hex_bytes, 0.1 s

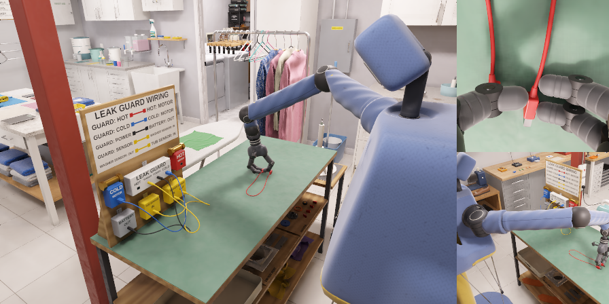R 174 836 1603, 23 97 -1, -90 22 37, 8, tips 0 -16 159, 15 15 159, -15 14 160. Base. Camera 843, -1 40 91, 100 2 0

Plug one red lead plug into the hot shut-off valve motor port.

800800800800800800F368008008008007F080280083F803800800800
